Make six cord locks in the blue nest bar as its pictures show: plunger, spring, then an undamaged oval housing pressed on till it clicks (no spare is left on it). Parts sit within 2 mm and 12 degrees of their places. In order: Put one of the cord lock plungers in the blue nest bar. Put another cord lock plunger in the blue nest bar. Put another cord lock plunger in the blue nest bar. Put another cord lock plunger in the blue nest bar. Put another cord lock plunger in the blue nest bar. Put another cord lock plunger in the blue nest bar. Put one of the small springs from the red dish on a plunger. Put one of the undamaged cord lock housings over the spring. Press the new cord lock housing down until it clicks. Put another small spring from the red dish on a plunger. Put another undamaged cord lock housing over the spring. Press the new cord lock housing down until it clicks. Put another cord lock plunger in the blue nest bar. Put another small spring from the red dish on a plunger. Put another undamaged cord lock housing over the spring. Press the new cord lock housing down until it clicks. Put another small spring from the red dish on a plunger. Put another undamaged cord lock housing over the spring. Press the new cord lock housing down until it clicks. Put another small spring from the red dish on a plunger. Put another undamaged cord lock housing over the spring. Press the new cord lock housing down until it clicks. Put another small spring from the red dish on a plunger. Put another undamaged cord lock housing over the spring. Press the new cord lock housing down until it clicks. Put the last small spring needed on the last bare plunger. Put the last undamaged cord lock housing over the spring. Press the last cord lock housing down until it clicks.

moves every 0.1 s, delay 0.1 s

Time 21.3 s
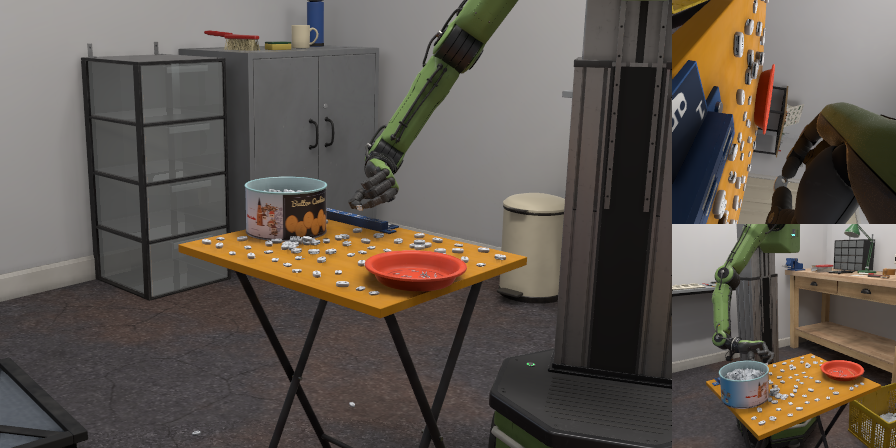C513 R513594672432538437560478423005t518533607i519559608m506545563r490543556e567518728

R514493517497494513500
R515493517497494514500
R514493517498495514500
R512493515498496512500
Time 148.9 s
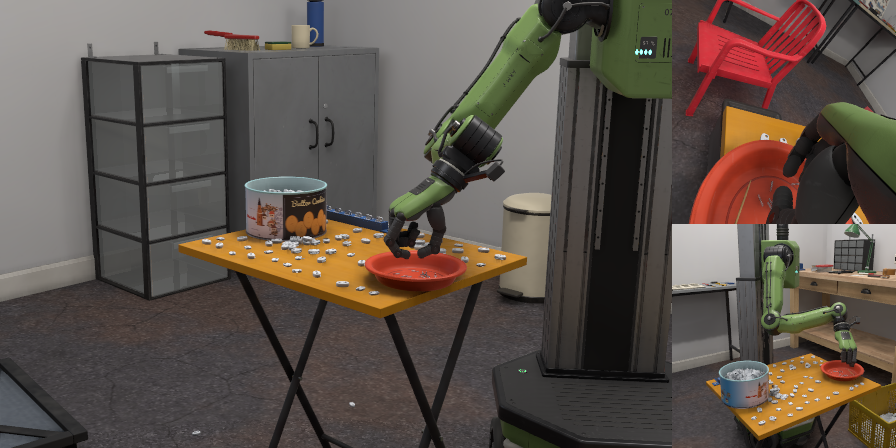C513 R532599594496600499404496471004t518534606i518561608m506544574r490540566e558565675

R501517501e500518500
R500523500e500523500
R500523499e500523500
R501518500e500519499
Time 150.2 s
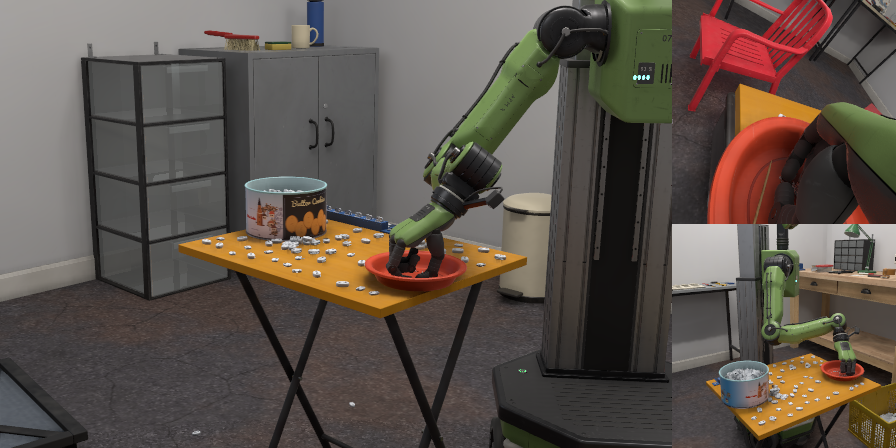C513 R533610594496600499404496471000t517538606i519556608m506544574r490540566e558577675

Rt500501500
Rt500503500
Rt500504500
Rt500499500
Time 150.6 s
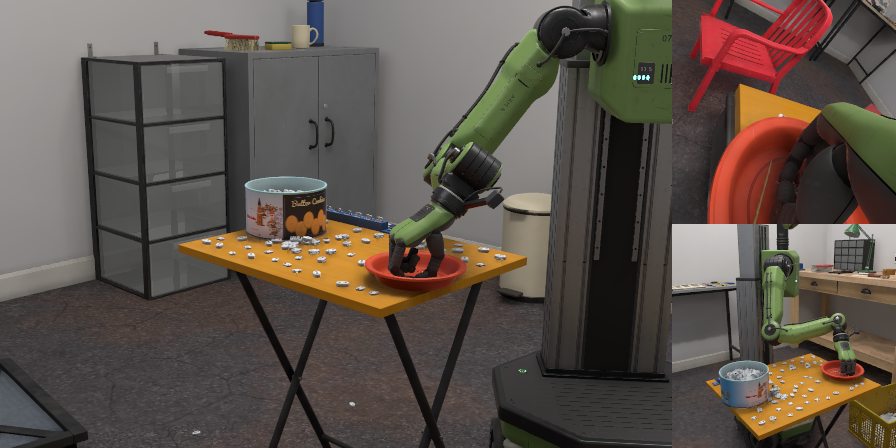C513 R533610594496600499404496471000t517539606i520552608m506544574r490540566e558577675

Rt500501499i500497499m500500499r500500499
Ri500497498m500500497r500500497
Rt500502499
Rm500500497r500500497
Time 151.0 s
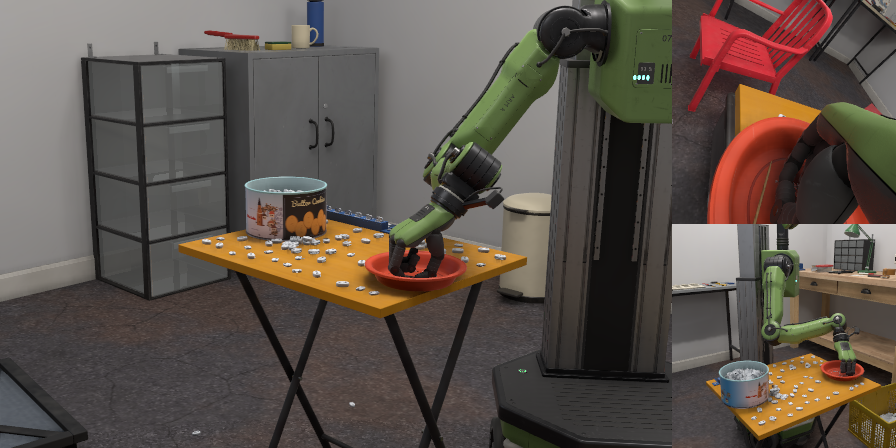C513 R533610594496600498404496471000t517539606i519551607m506544573r490540565e558577675

Rm500500497r500500497
hold
Rm500500497r500501498
hold
hold
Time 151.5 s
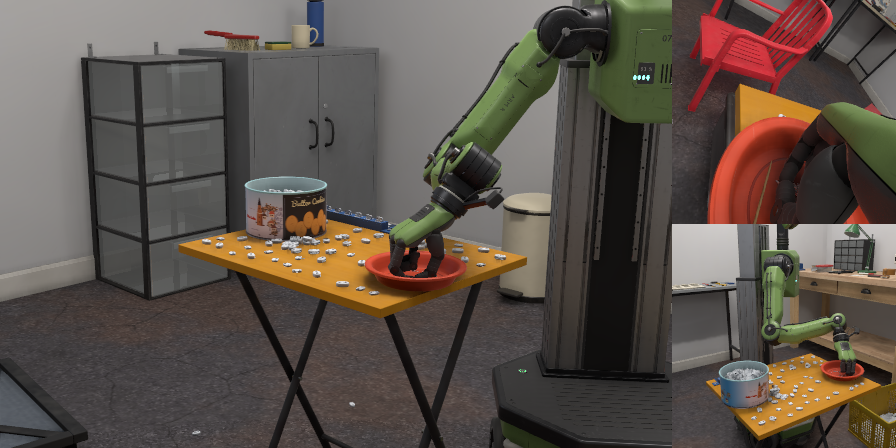C513 R533610594496600498404496471000t517539606i519551607m507544568r490541560e558577675

Ri500498499r500500499
Rt500501500i500499500r500499500
Rt500499500i500501500m500500501
Rt500497500i500503500r500500501
Rt500496500i499504500
Rt500494501i499506501
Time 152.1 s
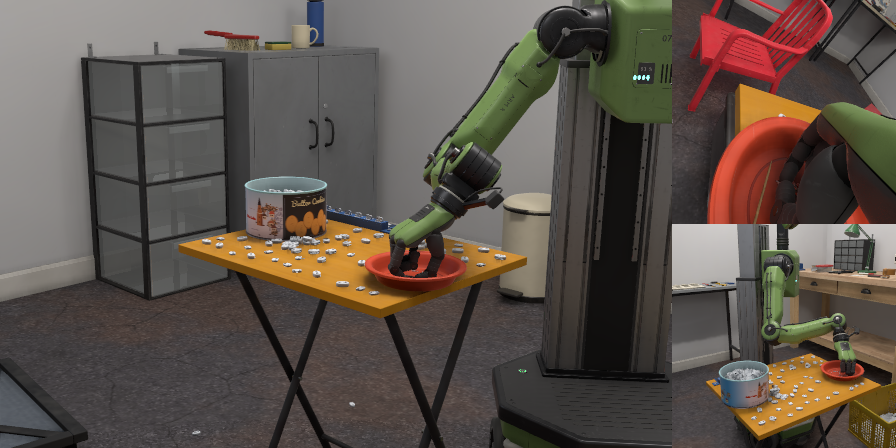C513 R533610594496600499404496471000t517539606i519552607m507544568r490540560e558577675

Rt500493502i499509501m500500502r500500503
Rt500493502i499509501r500499504
Rt500494502i499507501m500500502r500499504
Rt500495502i499504501m500500504
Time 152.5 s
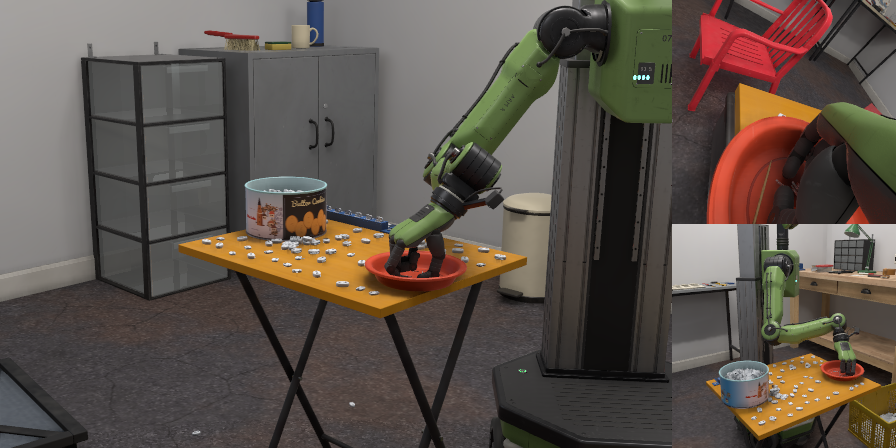C513 R533610594496600499404496471004t517533606i518561607m507544570r490540563e558577675

Rt501499501i500499500
Rt501503500i501496499m500500501r500501499
Rm500500497r500500497
R499500501r500500497
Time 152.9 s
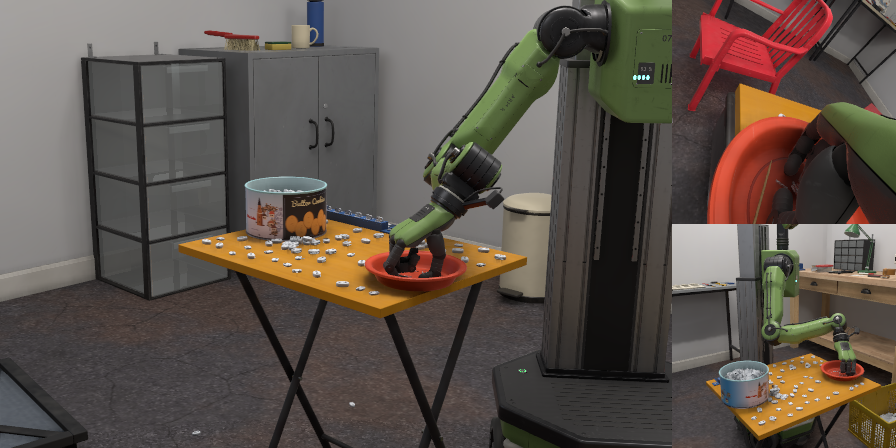C513 R533610594496600499404496471006t517532606i518562607m507544573r490540565e558577675

R498499501t500501500m500500497r500500497
R498499502i500499500m500500497r500501498
Rt500501500r500501498
R500501502t500499501i499501501m499500505r500500505
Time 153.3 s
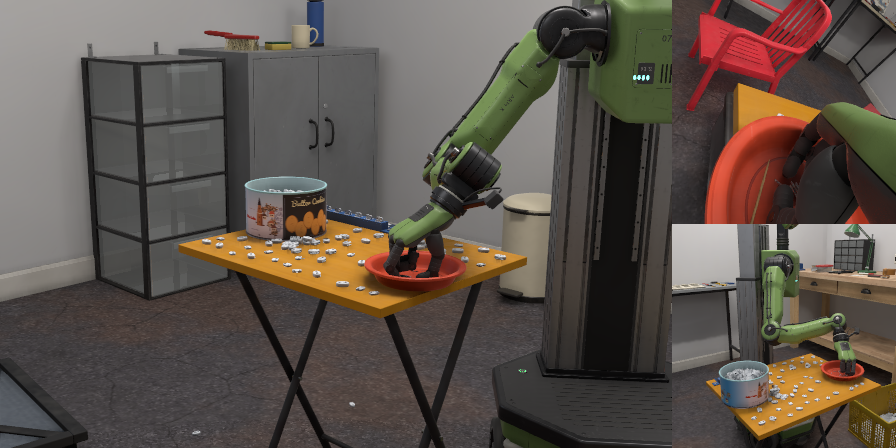C513 R532610594496600499404496472002t518535605i519559607m507544569r490541561e558577675

R500502501
Rm500500505
Rt500498501
Ri500501501
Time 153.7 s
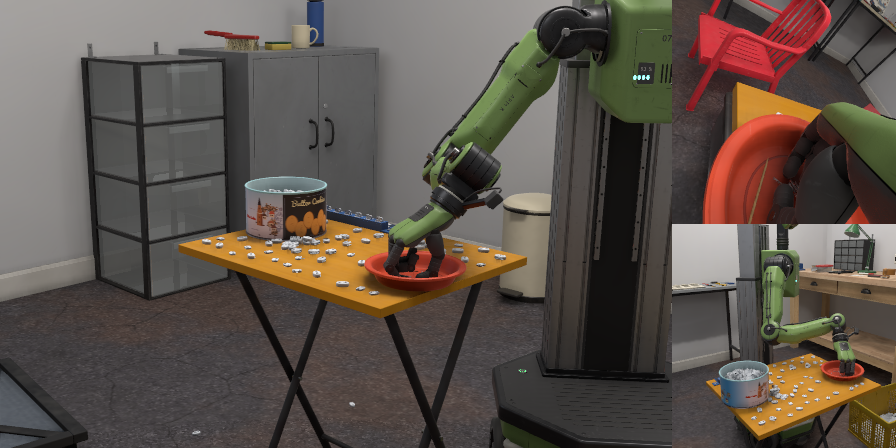C513 R532610594496600499404496472002t518535605i518560607m506543573r490541566e558577676

Rt499497502
hold
Rt499503501i500496501
hold
Ri500495500
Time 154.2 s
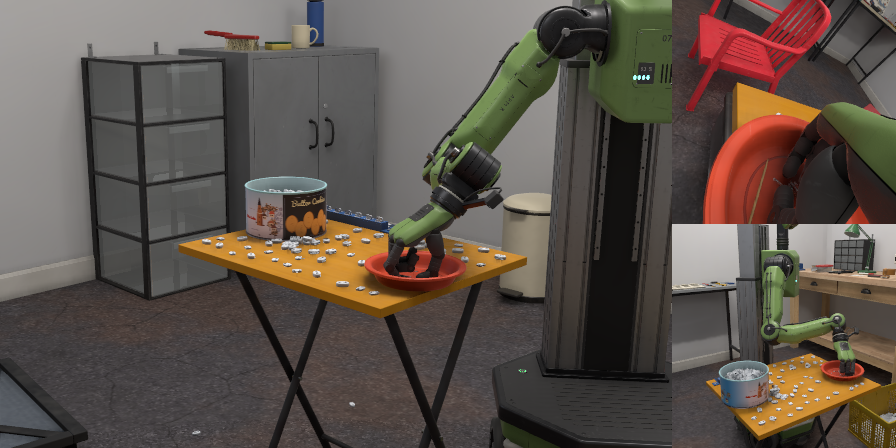C513 R532610594496600499404496472002t517535606i518560608m507543574r490541566e558577676

Rt501502500i501495500
Ri501495500
Rt500502500
Rt500503500
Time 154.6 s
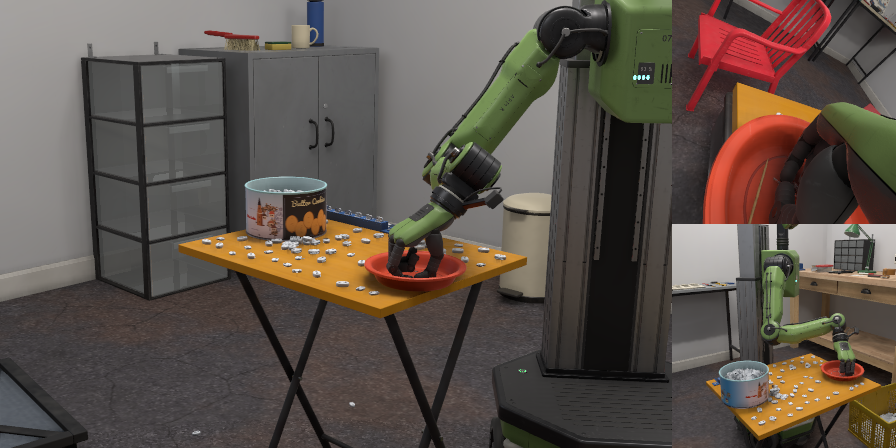C513 R532610594496600499404496472000t518538606i519553607m507543574r490541566e558577676

Rt500503500
Rt500499500
Rt500501499i500497499m500500499r500500498
Rm500500497r500500497
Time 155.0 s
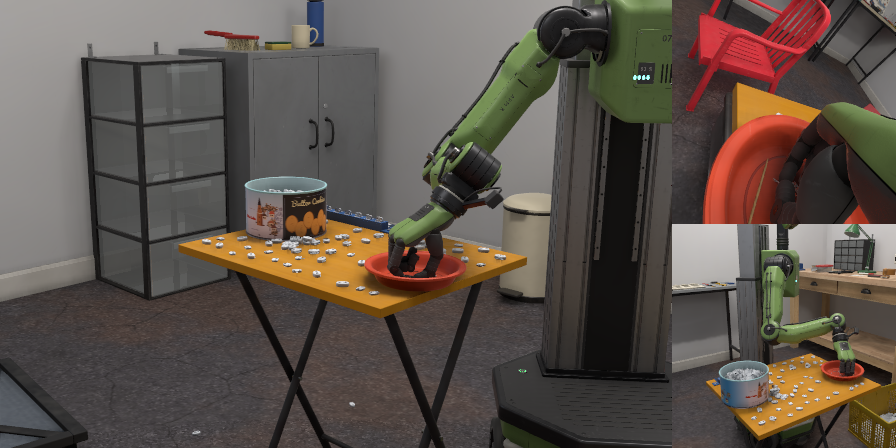C513 R532610594496600499404495472000t517540606i520552608m507543574r490541566e558577676

Rt500502499
Rt501503499m500500497r500500497
Rm500500497r500500497
hold
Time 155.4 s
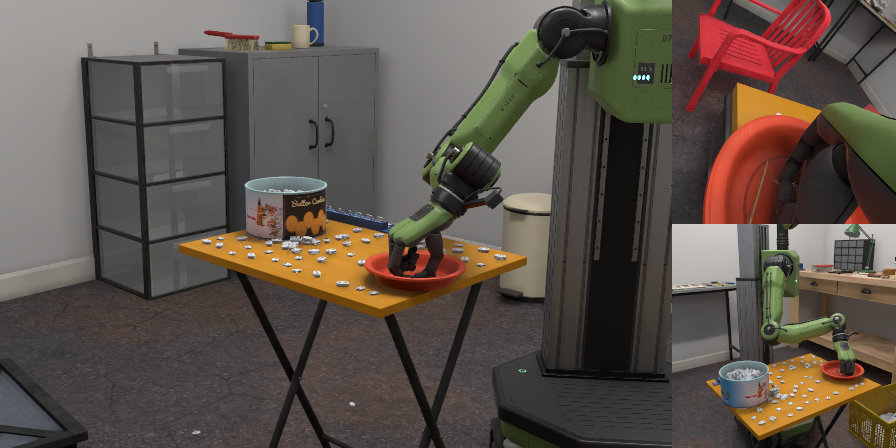C513 R532610594496600499404495472000t517539606i519551608m507543571r490541563e558576676

Rm500500497r500501498
hold
R499501501
R499496501e501493500
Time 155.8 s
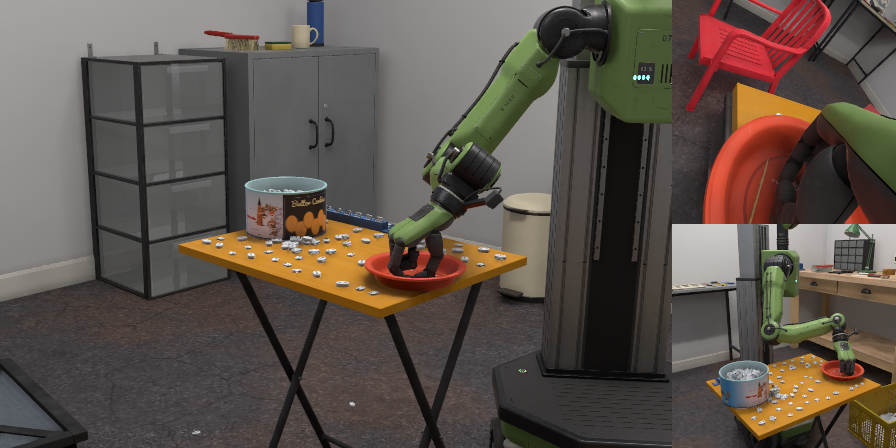C513 R532610594496600499404495472000t518539606i519551608m507544567r490542560e558576676

R500488501e501486500
R500479500e500480500
R500474500e499478499
R500471500e499476498
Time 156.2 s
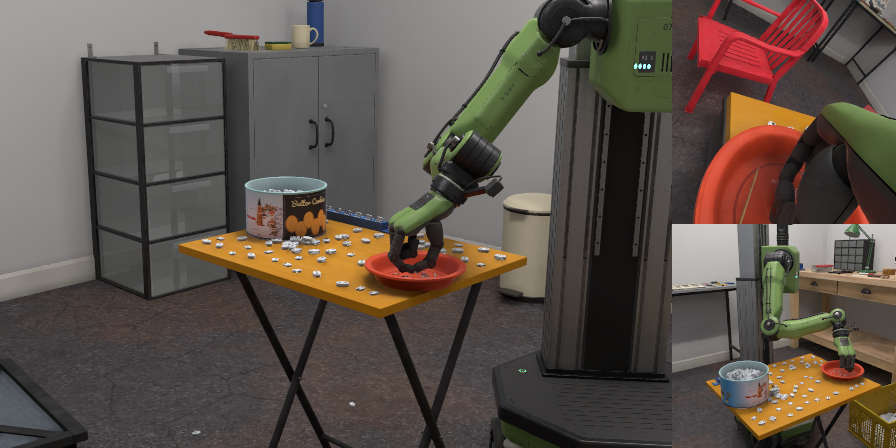C513 R532603595496600499404496472000t518539606i519551608m507543567r490542560e558571676

R500473500e499477499
R500476500e500477499
R499478500e500478500
R499478500e500478500
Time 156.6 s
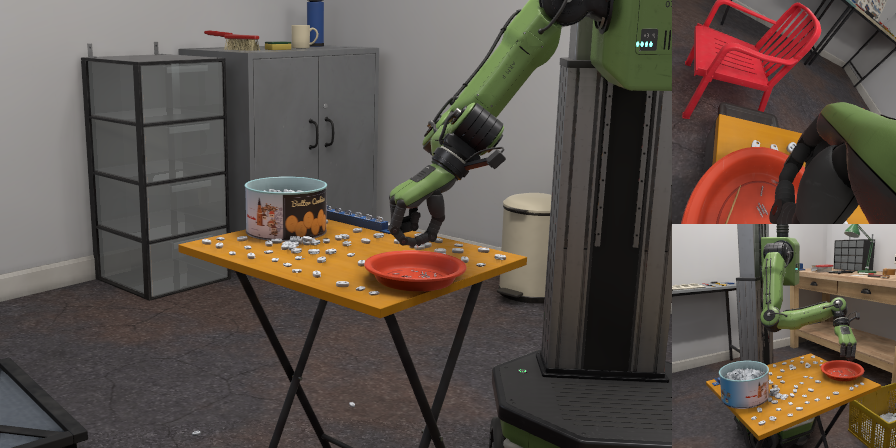C513 R532592594496600499404495472000t518539606i519551608m507543567r490542560e558561676

R500477501e500478500
R500478501e500478500
R500483501e501479501
R500491500e501487501
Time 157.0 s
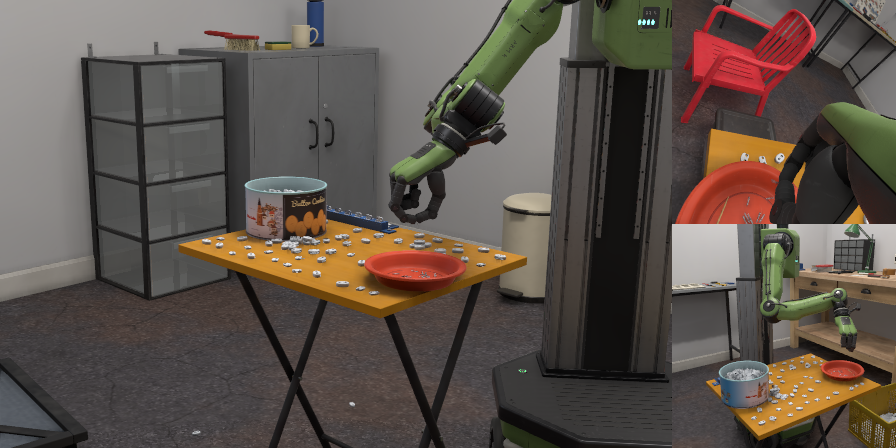C513 R532583594496600499404496472000t518539606i519551608m507543567r490542560e558551676

R500497500
hold
hold
hold
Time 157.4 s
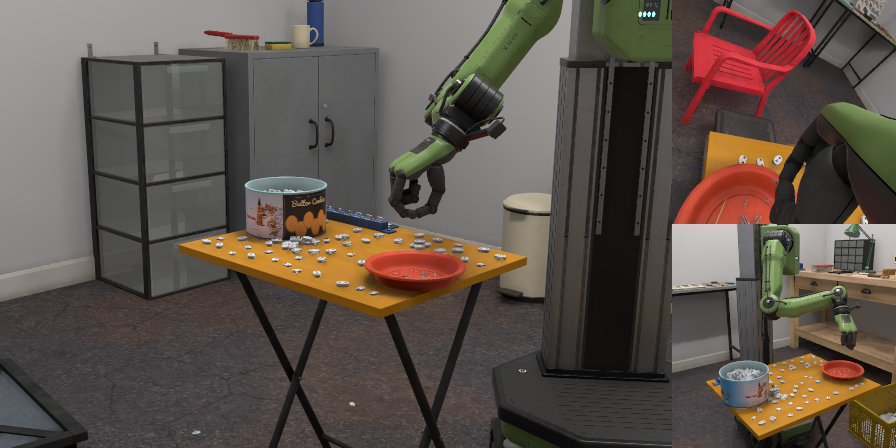C513 R532582595496600499404496472000t518539606i519551608m507543567r490542560e558548676

hold
B500500492
B500500478
B500500461
R499500501500501500500 B500500447
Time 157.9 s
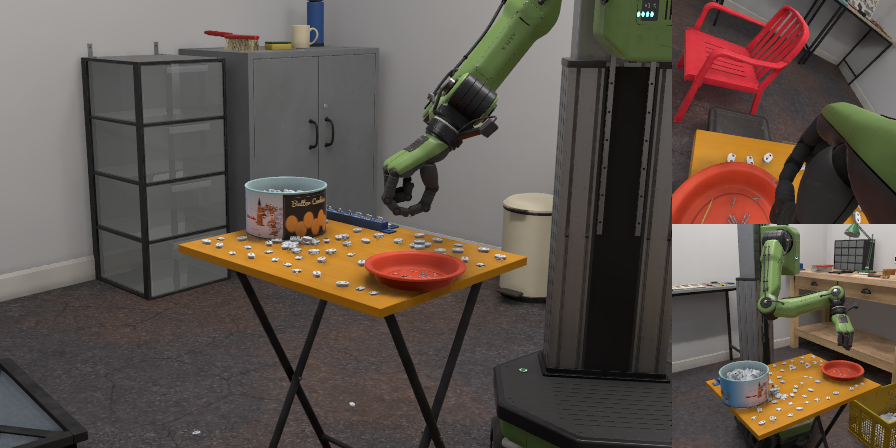C513 R528582599496600499403496475000t518539606i519551608m507543567r490542560e557548679

B500500437
R500500501 B500500430
B500500427
B500500428
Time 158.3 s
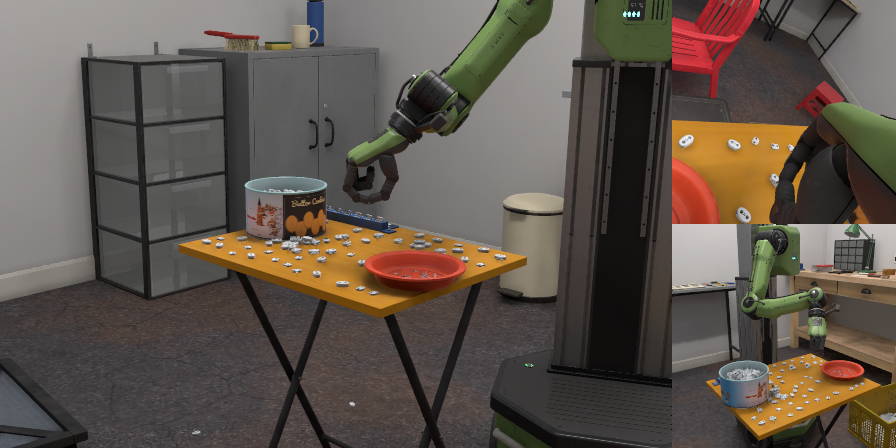C513 R512582625496600500400496495000t518539606i519551608m507543567r490542560e556548696

Rt500502499i501497498m500501500 B500500434
B500500443
B500500455
B500500470
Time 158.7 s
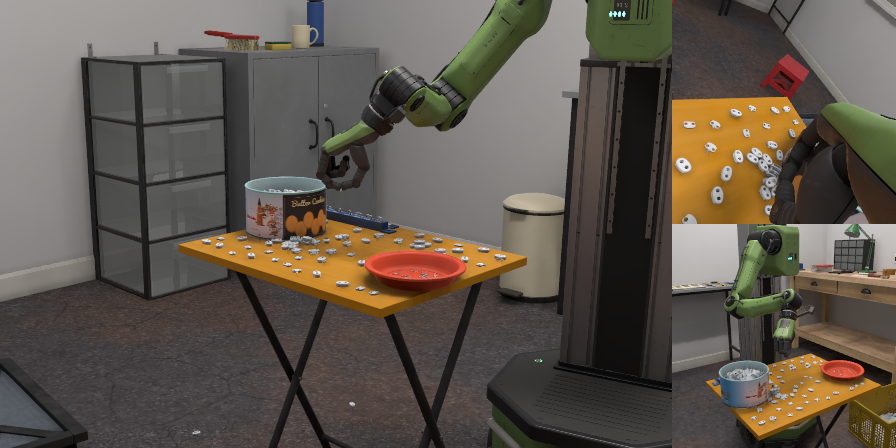C513 R502582653496600501401496514000t518539606i520551608m507544567r490542560e558548715

R500499499 B500500486
R500499498
hold
hold
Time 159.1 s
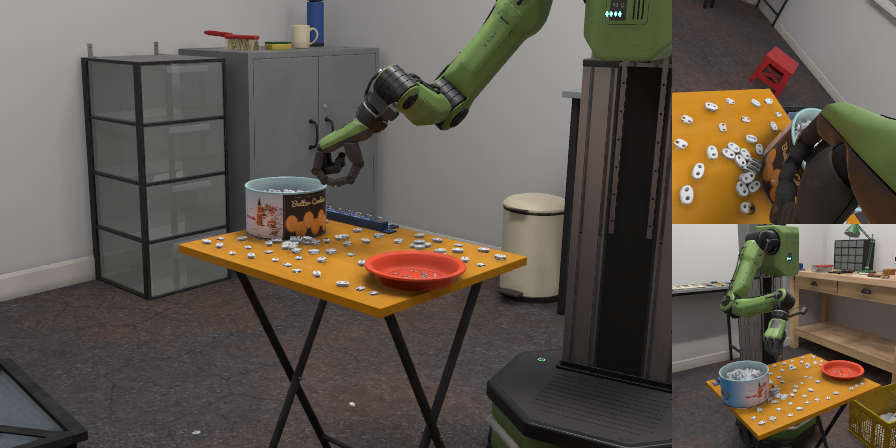C513 R500581658496600501402496518000t518539606i520551608m507544567r490542560e560548720

hold
R500501500500498501500
R499502499500495502500
R499503499500492503500
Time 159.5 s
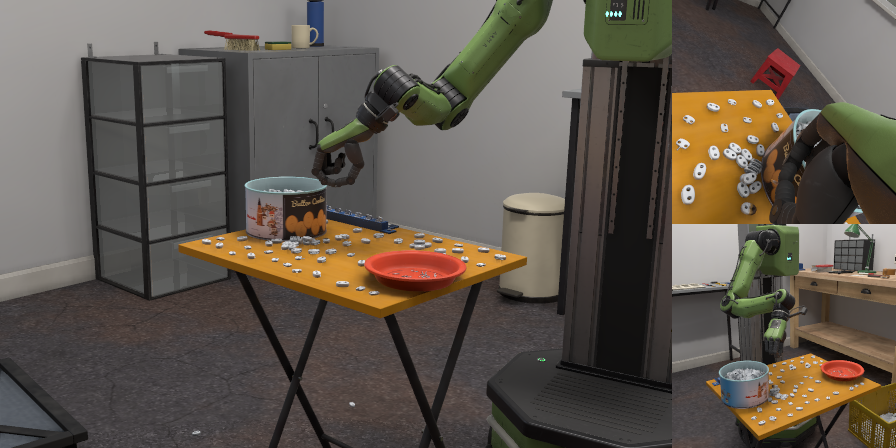C513 R500582658495600501401495515000t518539606i520551608m507544567r490542560e560548720

R499505500501490503500
R500506499501487504500
R501507498501485505500
R500507499501485505500
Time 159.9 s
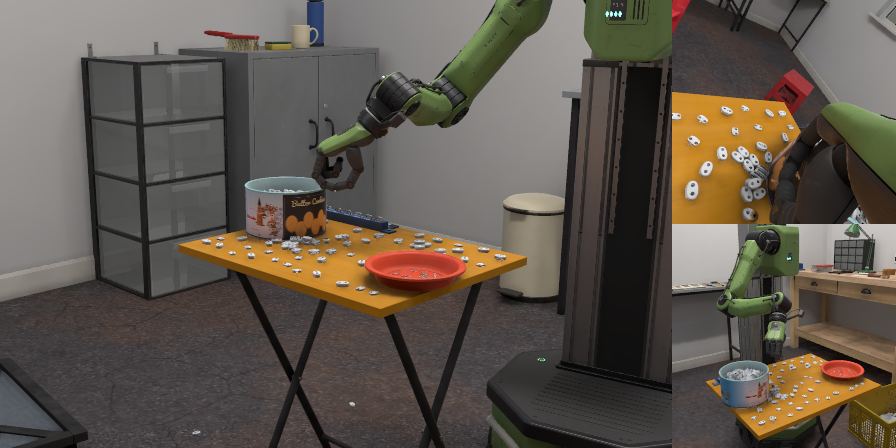C513 R500584658490600501401490499000t518539606i520551608m507544567r490542560e561547725

R500507499501486505500
R500507500501486505500
R501506500501485505500
R501506500501485505500
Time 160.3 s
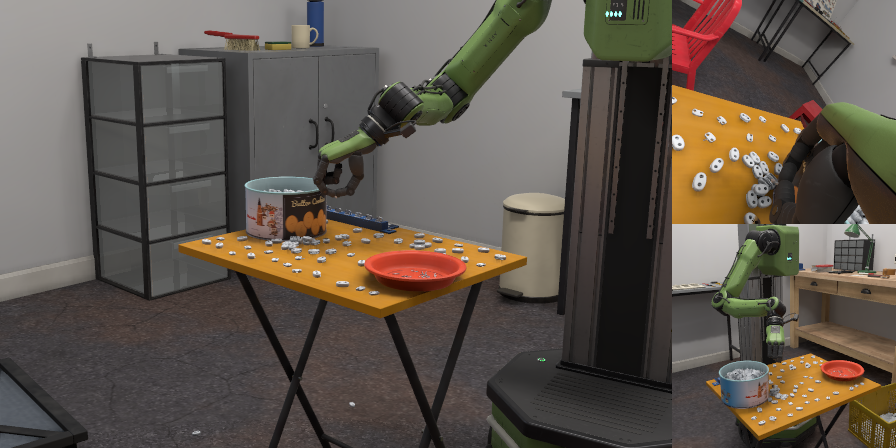C513 R499587658483599500404483477000t518539606i520551608m507544567r490542560e562545731

R500506499500486505500
R500506499500487505500
R501506500501486505500
R502506501501486505500
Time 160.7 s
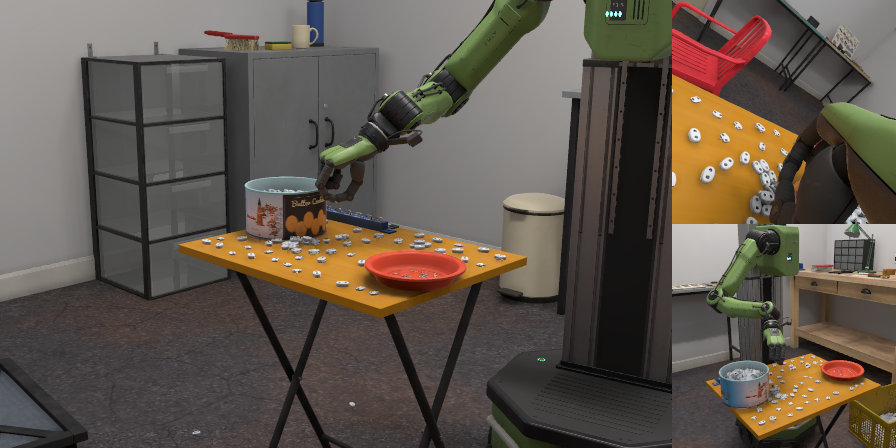C513 R499589657476597497412477458000t518539606i520551608m507544567r490542560e562543737

R502506500501487505500
R501505500501487505500
R501505501501487505500
R502505502500487505500
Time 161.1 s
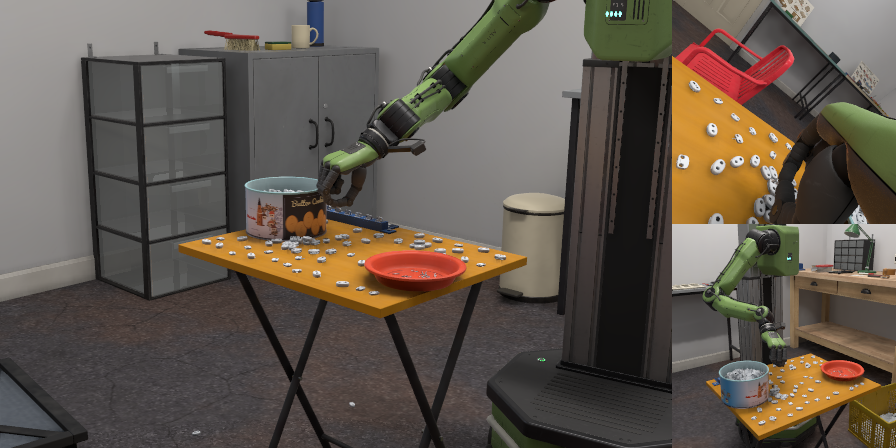C513 R499591657470595493425472441000t518539606i520551608m507544567r490542560e563540742

R502505502500487505500
R501505502501488505500
R502505502501488505500
R502505503501487505500
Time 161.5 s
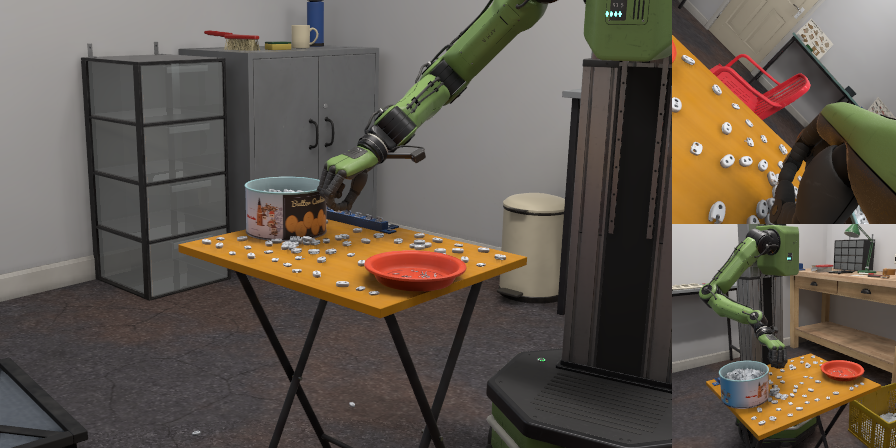C513 R500594658465593488439467428000t518539606i520551608m507544567r490542560e562537745

R502504504500487505500
R502503504500488505500
R502504505501488505500
R502503504501488506500
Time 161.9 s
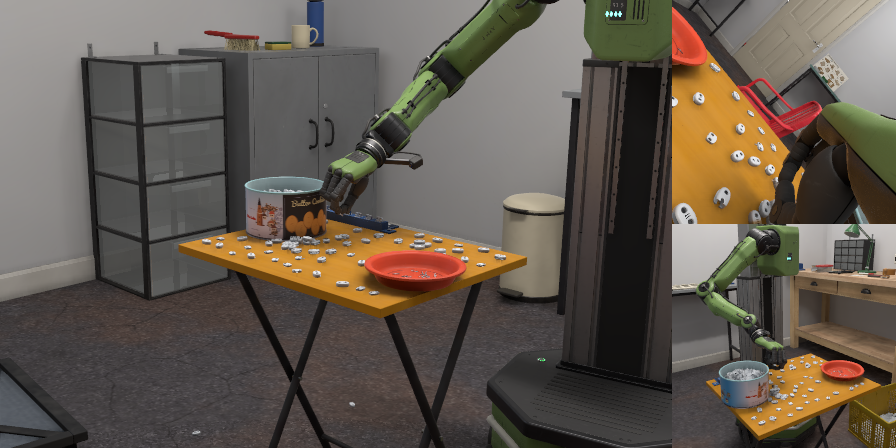C513 R500595659460590482456464418000t518539606i520551608m507544567r490542560e562534749

R503503505500488506500
R503503506500488506500
R503503507500488506500
R503503507500489506500
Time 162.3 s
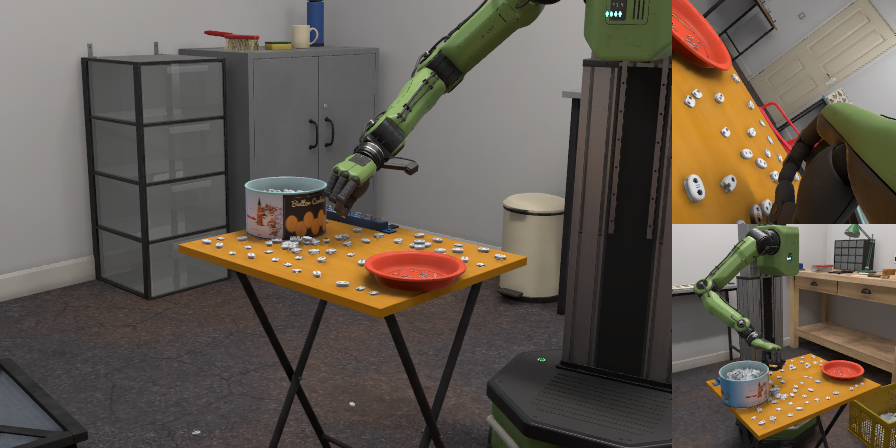C513 R501596661456586475475461411000t518539606i520551608m507544567r490542560e561532751

R503502507500489506500
R503502508500489507500
R503501508499488507500
R503501509499489507500
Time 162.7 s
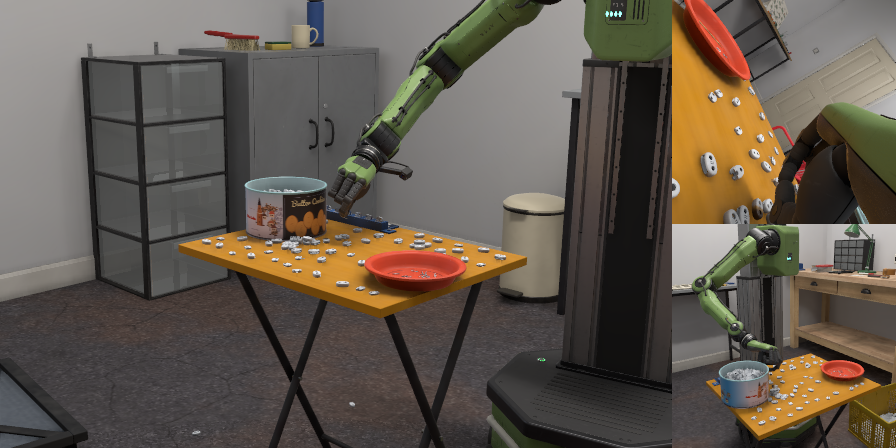C513 R502597664452582467494460409000t518539606i520551608m507544567r490542560e561530753

R503501510499489507500
R503501511499489507500
R503500511499490508500
R503500512499490508500
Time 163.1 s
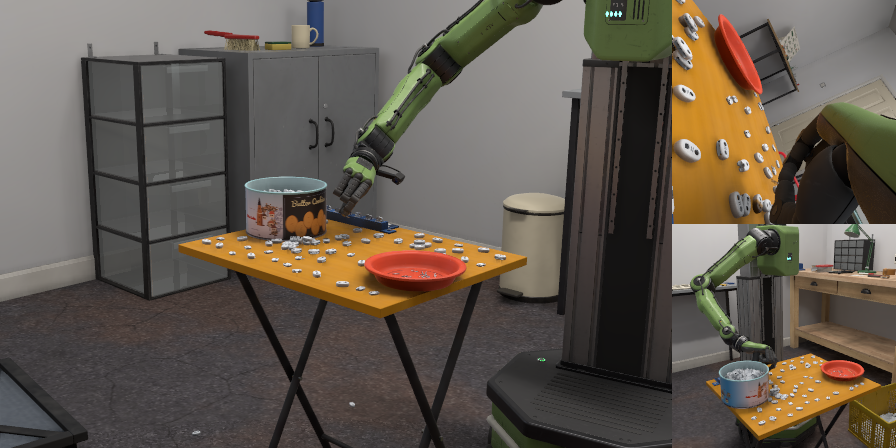C513 R504597668450576458514459410000t518539606i520551608m507544567r490542560e561528754

R503499513499490508500
R502499514499490508500
R502498514499490509500
R501498515498491509500
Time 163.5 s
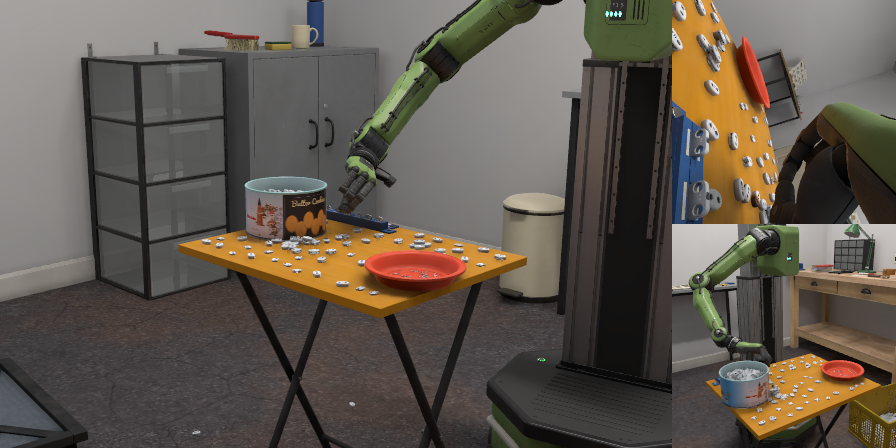C513 R505597673448569449532460414000t518539606i520551608m507544567r490542560e560526756

R500498516498491509500
R500498517498492510500
R499498517498492511500
R497498519498493511500
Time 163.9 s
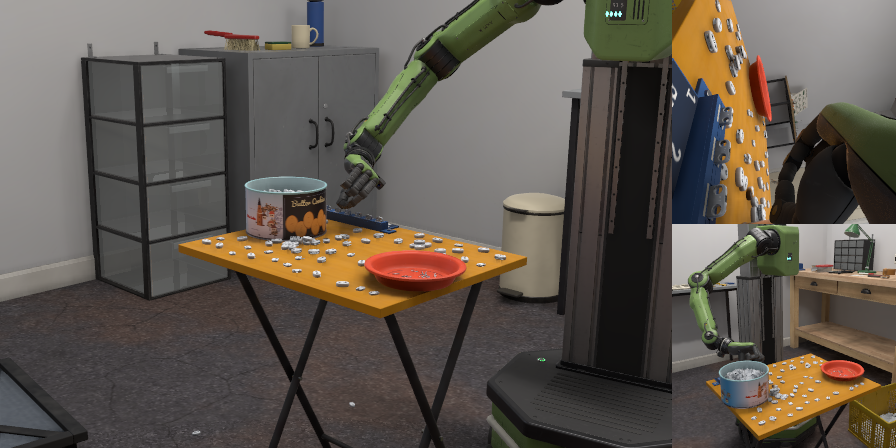C513 R505596680446560441548464420000t518539606i520551608m507544567r490542560e560524756

R495498520498494511500
R494498520498495512500
R494498520498496512500
R493498520498497512500
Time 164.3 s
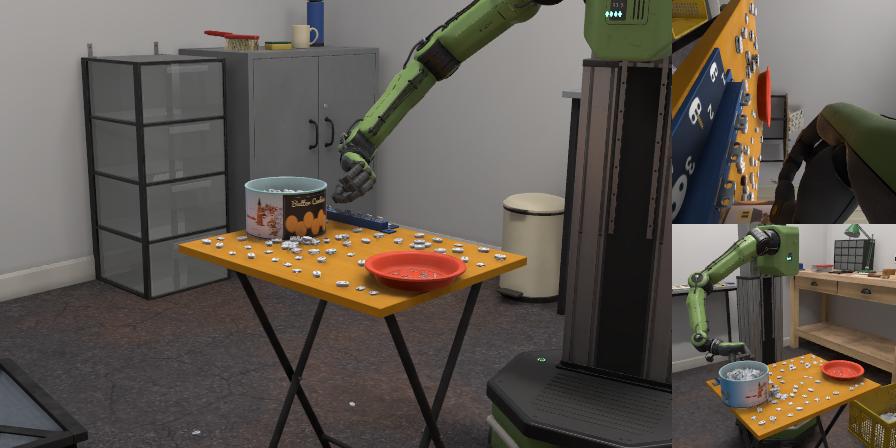C513 R503594688442548434561471426000t518539606i520551608m507544567r490542560e560524756

R492499520497498512500
R492500519497499512500
R493501518498500512500
R494501517498501511500
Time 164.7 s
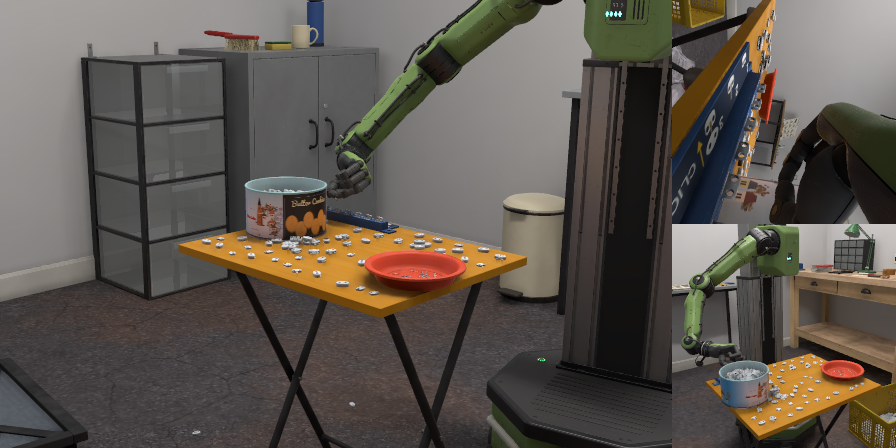C513 R499593697436535431567480428000t518539606i520551608m507544567r490542560e560527755

R495502516498502511500
R495503516498502510500
R496504515499503510500
R497504514499503509500
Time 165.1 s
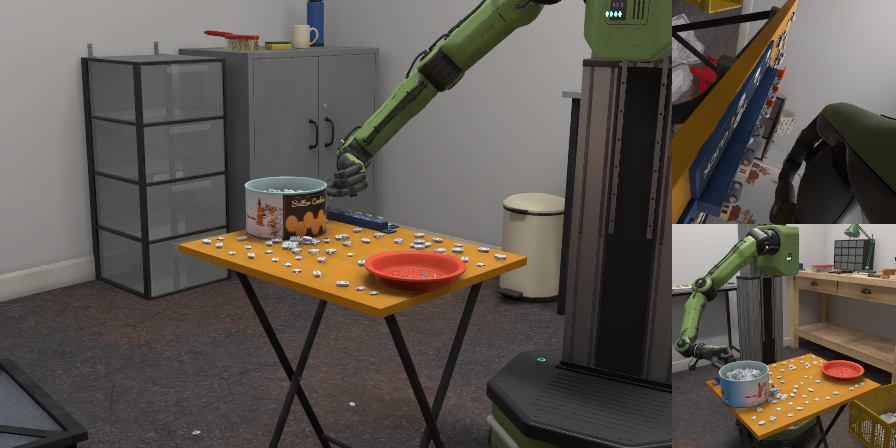C513 R497594704430523432567489427000t518539606i520551608m507544567r490542560e562530753

R497505513499504509500
R499505511499504507500
R500504509499503506500
R500503506499502505500
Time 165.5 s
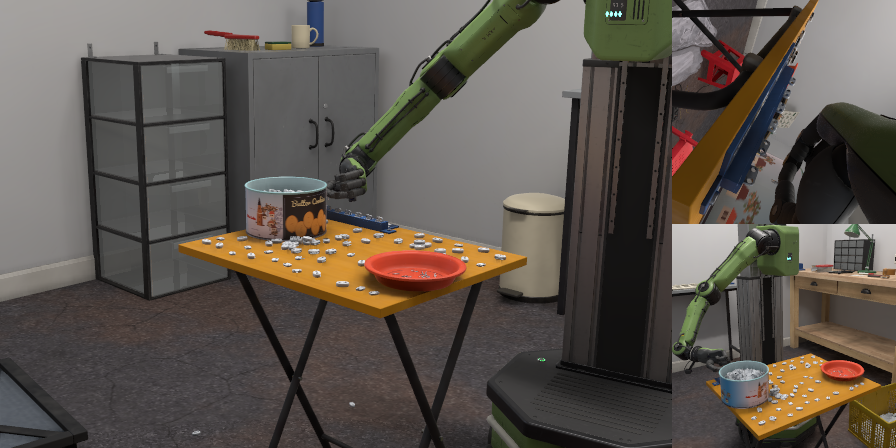C513 R496595709425513435565495424000t518539606i520551608m507544567r490542560e563534750

R500502504500502503500
R500501502500501502500
hold
hold
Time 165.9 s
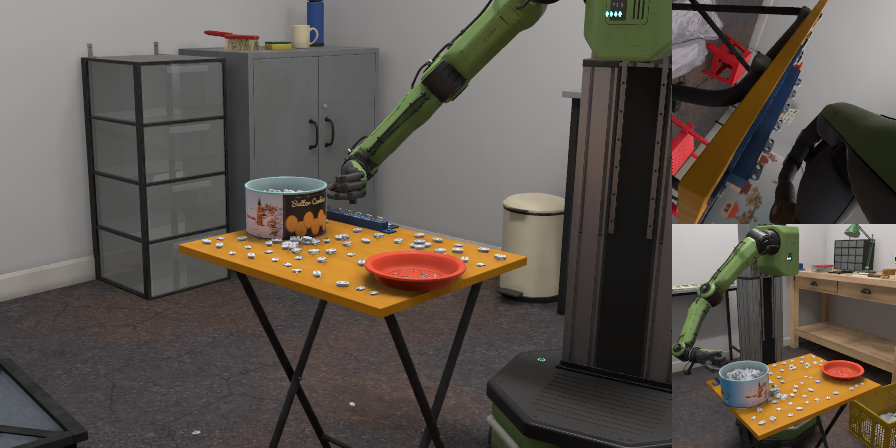C513 R496596711423510437563498423000t518539606i520551608m507544567r490542560e563536748

hold
R500503499501501500500
R500506499501502500500
R501506499501502500500
R500505499501502500500
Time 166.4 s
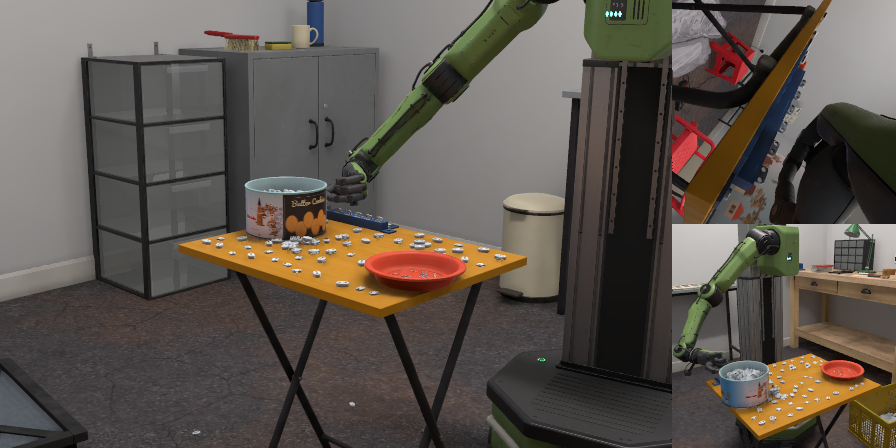C513 R496598710422510438562499422000t518539606i520551608m507544567r490542560e564537748

R500503500
R500502500
R501501501
hold
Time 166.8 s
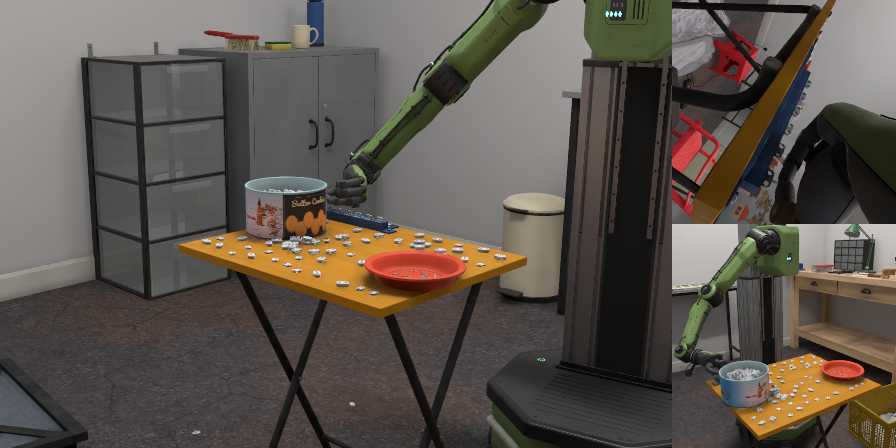C513 R496599710421511440561499421000t518539606i520551608m507544567r490542560e564537747

hold
hold
hold
hold
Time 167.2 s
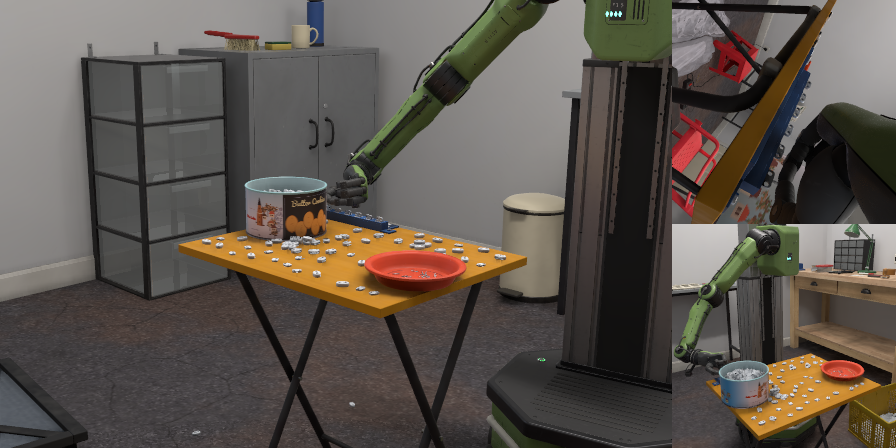C513 R496599711421511439561499421000t518539606i520551608m507544567r490542560e564537747

hold
R499501500500501500500
hold
R500501500500501499500
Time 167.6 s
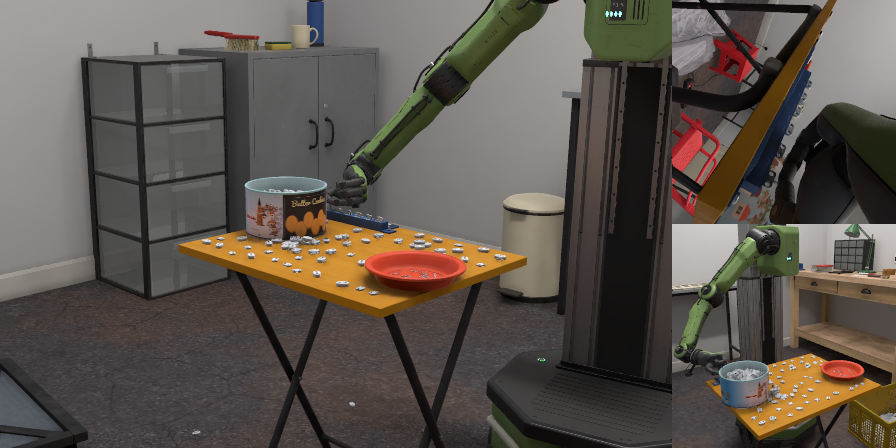C513 R496599711421511440560499420000t518539606i520551608m507544567r490542560e564538747

hold
R500500500
hold
Rt499501500
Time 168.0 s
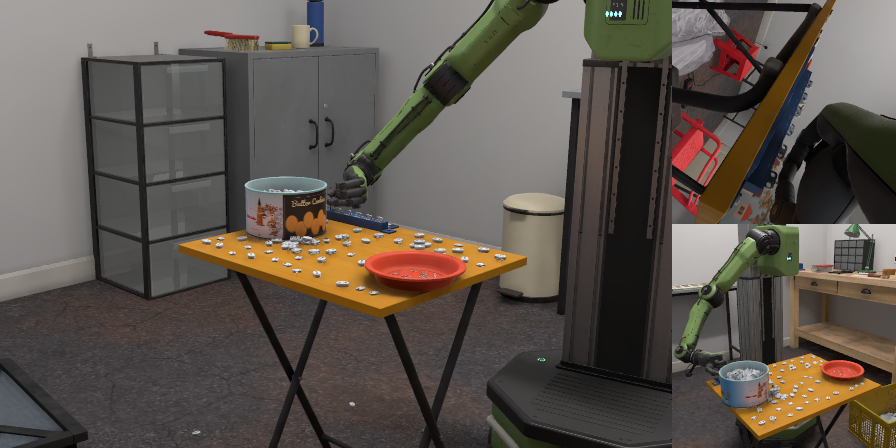C513 R496600711421511440560499420000t518539606i520551608m507544567r490542560e564538747

Rt500501500i500499499
Rt500499500i500501500
Rt500498500i500502500
Rt500496500i500504500
